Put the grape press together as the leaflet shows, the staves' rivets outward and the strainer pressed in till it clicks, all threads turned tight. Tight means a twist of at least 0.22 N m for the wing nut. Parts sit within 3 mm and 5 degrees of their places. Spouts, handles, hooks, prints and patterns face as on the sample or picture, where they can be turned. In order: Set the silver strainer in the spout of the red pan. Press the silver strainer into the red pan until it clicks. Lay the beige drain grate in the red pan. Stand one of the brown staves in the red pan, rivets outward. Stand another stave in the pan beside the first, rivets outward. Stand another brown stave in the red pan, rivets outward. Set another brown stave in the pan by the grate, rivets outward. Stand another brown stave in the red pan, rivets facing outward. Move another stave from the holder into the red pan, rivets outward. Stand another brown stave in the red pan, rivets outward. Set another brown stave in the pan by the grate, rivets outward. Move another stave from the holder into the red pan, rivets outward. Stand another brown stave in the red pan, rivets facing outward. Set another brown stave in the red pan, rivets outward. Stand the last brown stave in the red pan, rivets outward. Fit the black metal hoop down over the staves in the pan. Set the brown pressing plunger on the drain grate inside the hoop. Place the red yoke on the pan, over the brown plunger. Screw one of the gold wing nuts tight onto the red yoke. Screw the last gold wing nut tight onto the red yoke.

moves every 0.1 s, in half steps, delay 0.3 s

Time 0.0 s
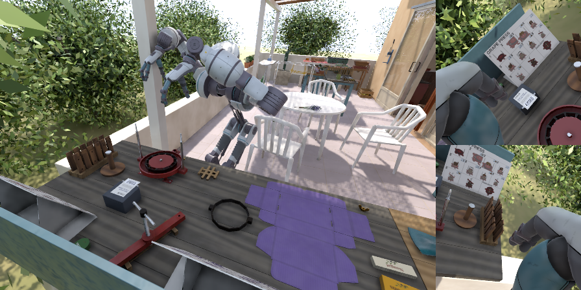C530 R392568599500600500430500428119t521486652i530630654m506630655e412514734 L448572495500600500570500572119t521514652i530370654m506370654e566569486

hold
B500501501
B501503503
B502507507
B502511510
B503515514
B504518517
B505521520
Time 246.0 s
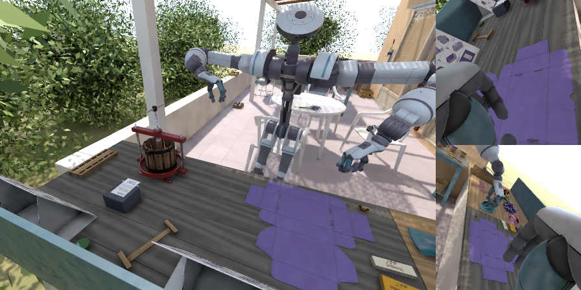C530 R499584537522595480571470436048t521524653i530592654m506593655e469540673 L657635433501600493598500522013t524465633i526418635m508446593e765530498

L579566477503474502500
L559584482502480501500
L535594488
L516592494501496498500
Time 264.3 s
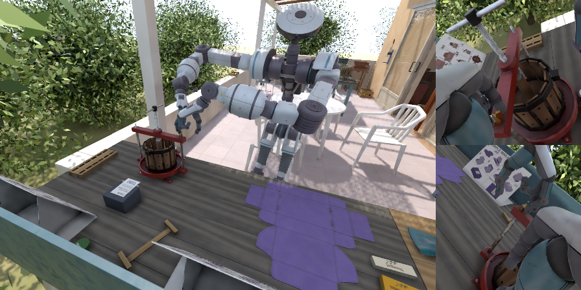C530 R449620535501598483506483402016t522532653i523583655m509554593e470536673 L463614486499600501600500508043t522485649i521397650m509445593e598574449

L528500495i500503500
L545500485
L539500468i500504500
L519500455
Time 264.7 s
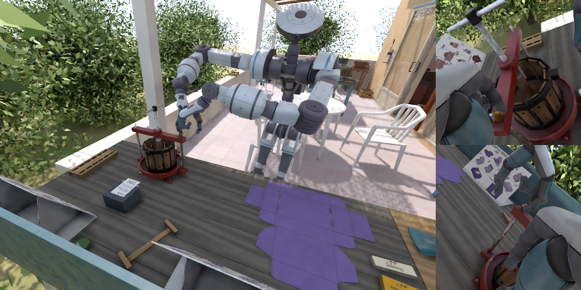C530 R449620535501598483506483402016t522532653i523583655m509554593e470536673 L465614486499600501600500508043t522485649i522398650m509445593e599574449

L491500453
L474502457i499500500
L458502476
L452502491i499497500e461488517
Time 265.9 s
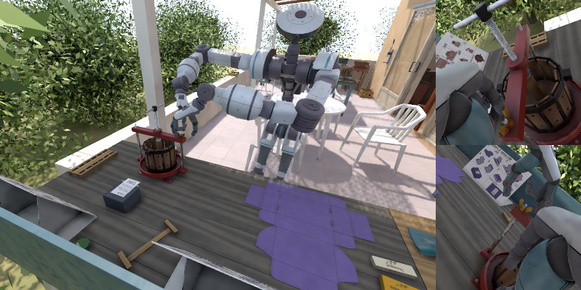C530 R449620535501599483506483402016t522532653i523583655m509554593e470536673 L459614480500600502600500508042t522485649i521399650m509445593e595573450

L542500481i501504500
L533500467e536496479
L515500454i501505500e523492484
L497500452i500504499e509492494
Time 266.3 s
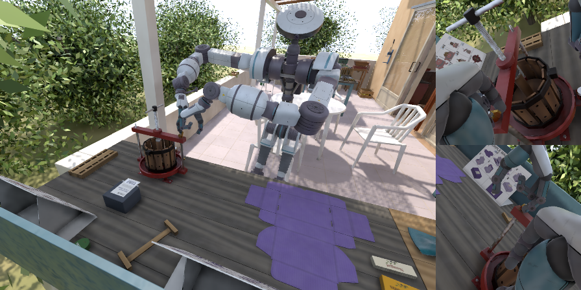C530 R449620535501598483506483402016t522532653i523583655m509554593e470536673 L467614486499600501600501508044t522485649i521395650m509445593e600575448

L476502457e491494503
L461502468i499500500
L453504487i498498500
L451502507
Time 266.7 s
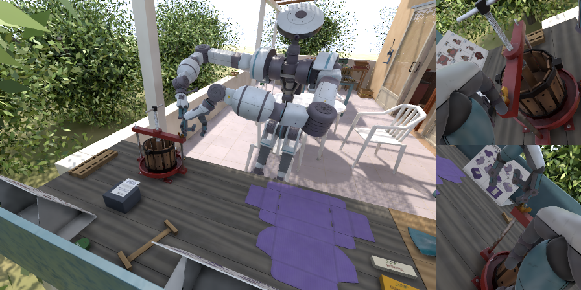C530 R449620535501598483506483402016t522532653i523583655m509554593e470536673 L471614479499600501600501508041t522485649i523401650m509445593e606574445

L461500529i499497500
L475500543i499497501
L496500548i499497501
L513500548i499497500
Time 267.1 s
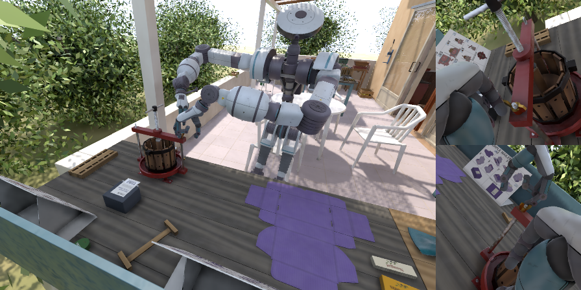C530 R449620535501599483506483402016t522532653i523583655m509554593e469536673 L462614475500600502600500508041t522485649i522402649m509445593e599573448

L532500534e517500490
L542500520
L544500504i500503500
L538500495i501509500
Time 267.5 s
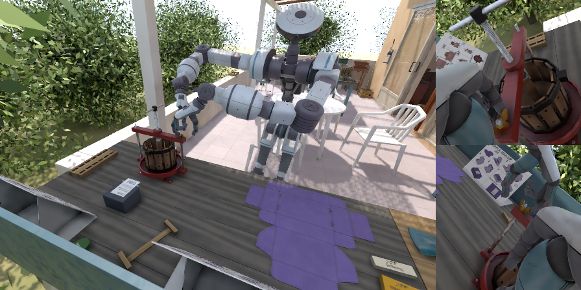C530 R449620535501599483506483402016t522532653i523583655m509554593e470536673 L460614483500600501600500508043t522485649i521398650m509445593e595574450

L526500487i501515500
L517500485i501520500
L512500486t499500500i501524500
Lt498500500i501526499
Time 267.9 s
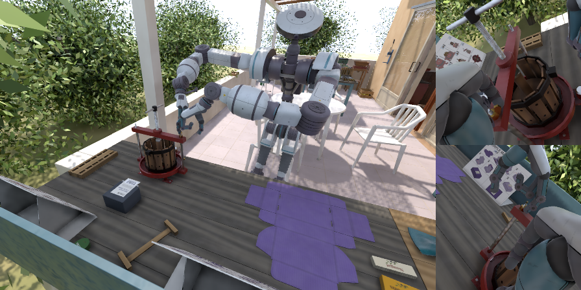C530 R448620535501598483506483402016t522532653i523583655m509554593e470536673 L467615486499600501600501508049t522485649i520385649m509445593e601575447

Lt500501500i500529499
L512500489t502501500i500530498
Li500531497
Li501531496
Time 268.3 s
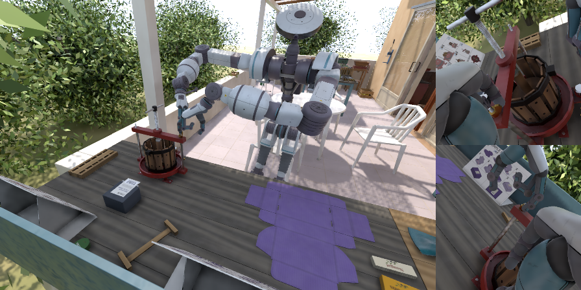C530 R448620535501598483506483402016t522532653i523583655m509554593e470536674 L468614486499600501600501507049t521484649i522385649m509445593e602575447

Li502527496
L511500491i502525496
L514500487t498500500
L508500488t497500500i498495501
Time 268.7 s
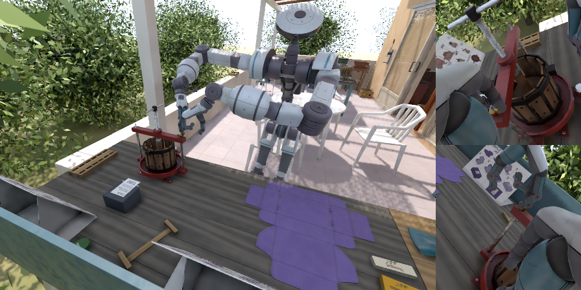C530 R448620535501598483506483402016t522532653i523583655m509554593e470536673 L468614485499600502600501507044t523485649i521397650m509445593e602575447

L502500494t499500500i497482504
Li497481503
L497500501t499500500i498483502
Li498484501
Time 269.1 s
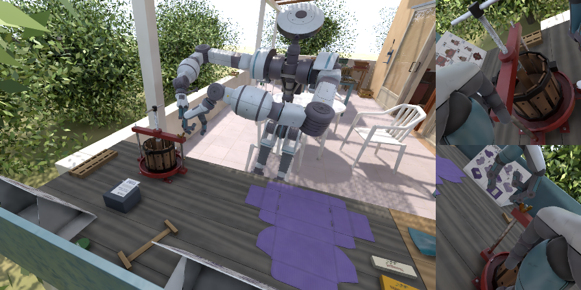C530 R449620534501599483506483402016t522532653i523583655m509554593e470536673 L471614483499600501600501508033t521485649i524419646m509445593e604575446

Li498483501
Li498482500
L493504495i498481500
L494502491i498480500
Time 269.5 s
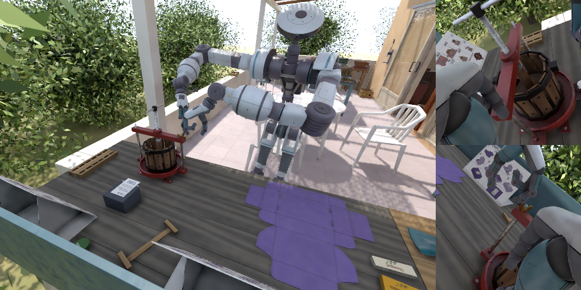C530 R449620535501598483506483402016t522532653i523583655m509554593e470536673 L471614483499600501600501508038t520485649i522408649m509445593e605575446

L494502488i498479500
L491504484i497478499
L491506482i497479499
L493506483t501500500i498480499
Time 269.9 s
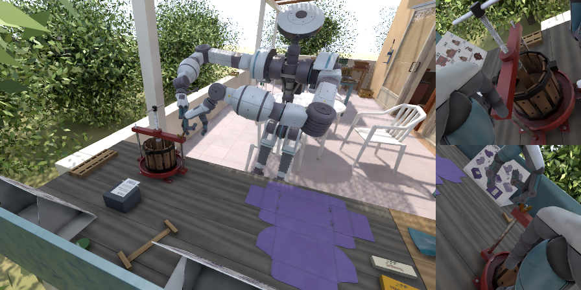C530 R449620535501598483506483402016t522532653i523583655m509554593e470536673 L472614483499600501600501508040t520485649i523406649m509445593e605575445

L492504490t502500500
L494502488i500495500
L493502485i498496500
L491504484t499500500i498497500
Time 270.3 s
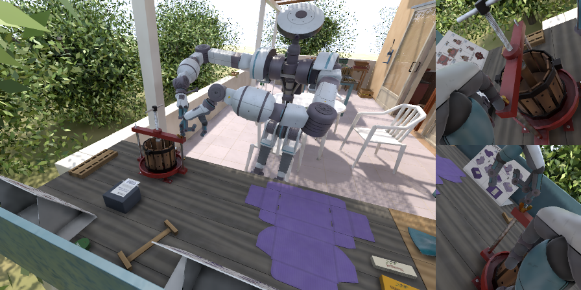C530 R449620535501599483506483402016t522532653i523583655m509554593e469536673 L471614480499600502600501508047t520485649i521390649m509445593e606575445

L490504483t500500499i498499500
L489502488i500504500
L491498492i501508500
L492498494i501509500
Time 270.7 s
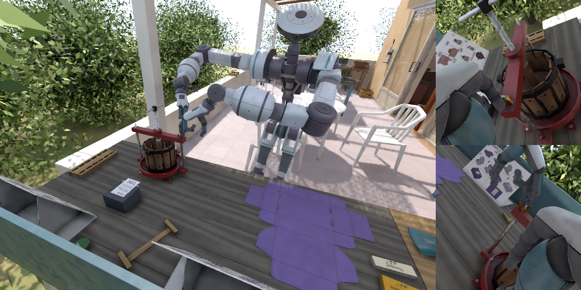C530 R449620535501598483506483402016t522532653i523583655m509554593e470536673 L470614478499600501600501508048t521485649i520389649m509445593e605575445

L492500494
L489500495
L488500496
L487500498
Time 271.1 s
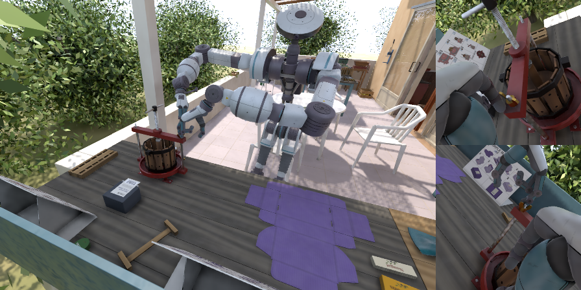C530 R449620535501598483506483402016t522532653i523583655m509554593e470536673 L468614476500600501600500508044t521485648i521395649m509445593e604574446

L488500499
L488500499e491492503
L490500500
L489500502
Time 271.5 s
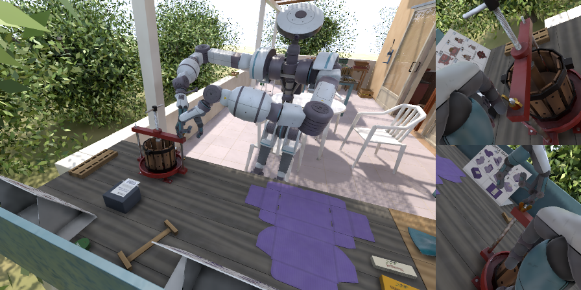C530 R449620535501599483506483402016t522532653i523583655m509554593e470536673 L466614475500600501600500508043t522485648i521398649m509445593e602574447

L489504505
L489502505
L490502508t500500501
L488502511
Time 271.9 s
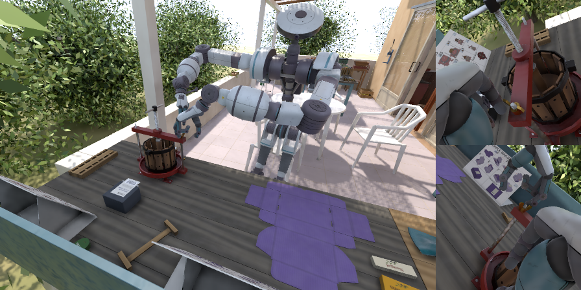C530 R449620535501599483506483402016t522532653i523583655m509554593e470536673 L464614475500600501600500508043t522485648i521399649m509445593e600573447

L488502514i500496501
L489500516i500494501
L488502521i499492501
L497502501500502500500i499491500
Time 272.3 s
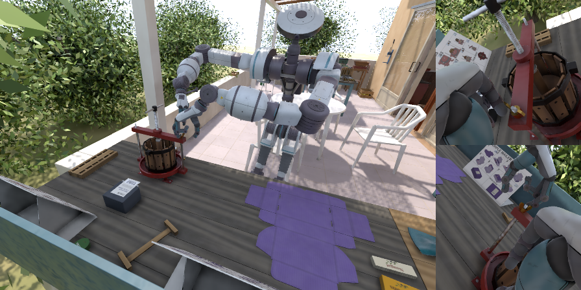C530 R449620534501599483506483402016t522532653i523583655m509554593e469536673 L462614475499600501600501509041t521485649i522403649m509445593e599573448

Li499489500
Li500491500
hold
L498500506
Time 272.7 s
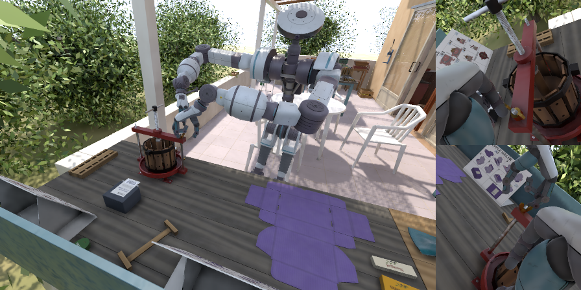C530 R449620534501599483506483402016t522532653i523583655m509554593e469536673 L461614476499600501599501510040t522485649i522405650m509445593e598573449

hold
hold
L499500509i501498500
L501498513
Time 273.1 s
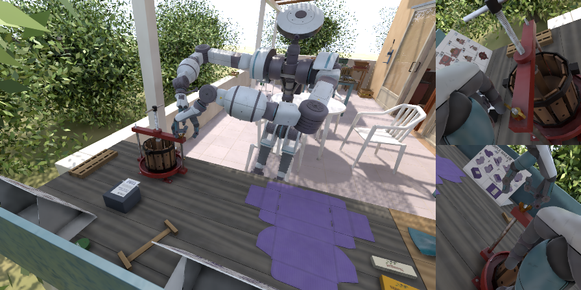C530 R449620535501599483506483402016t522532653i523583655m509554593e470536673 L461614475499600501600501509044t522485649i521397650m509445593e598573449

L499500512i501499500
L496500512i501500500
L496500509i501501500
Li501501500
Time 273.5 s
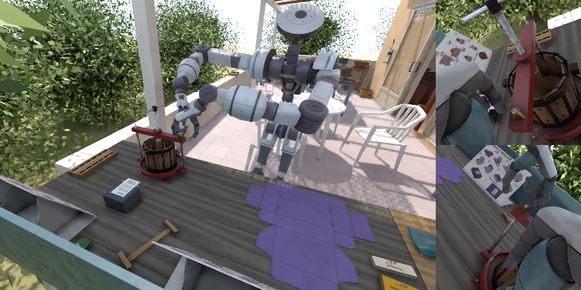C530 R449620535501599483506483402016t522532653i523583655m509554593e470536673 L461614476499600501600501510044t522485649i521396650m509445593e598573449

L498500511i501501500
Li501501500
Li502502500
L496500512
L494500515
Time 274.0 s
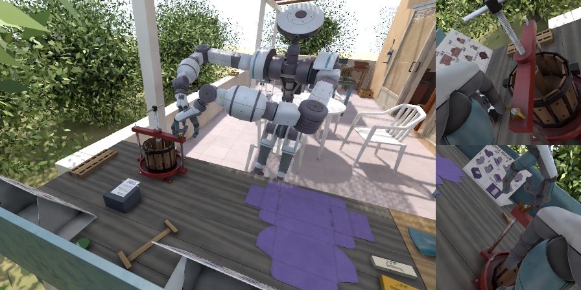C530 R449620535501599483506483402016t522532653i523583655m509554593e470536673 L461614475499600501599501510044t521485649i521397650m509445593e598573449

L495500518
L494500520i502501500
hold
hold
R499502502i500501500 L497498518
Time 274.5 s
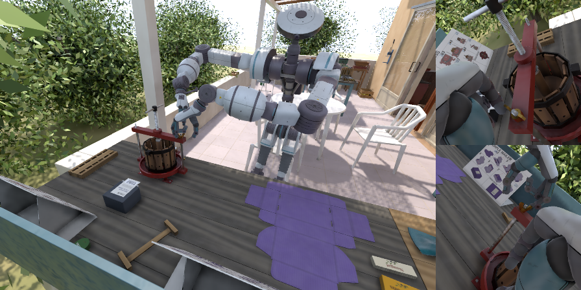C530 R449620534501599483506483402016t522532653i523583655m509554593e469536673 L461614476499600501599501511043t522485649i521399650m509445593e597573449

R503512492501500503500t500499500i500502500 L505498511
R510526482502500508500 L514498505
R517538475503500517500 L518498503
R519542472503502524500 L518496503
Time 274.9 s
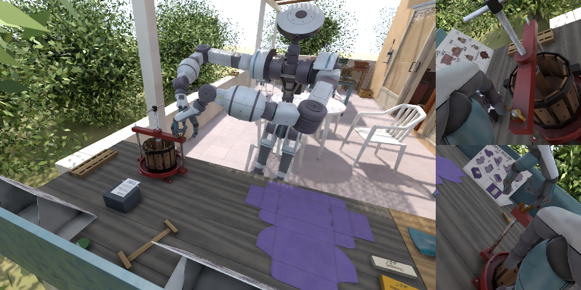C530 R449620534501599483506483402016t522532653i523583655m509554593e469537673 L460614476499600501599501511042t522485649i521399649m509445593e597573449

R520546470504502529500 L513486502i502504501
R519548472504502532500 L508468503
R517554475503502534500 L503448502i501502500
R515560479505502535500 L507430500499500502500i499500500e502460489
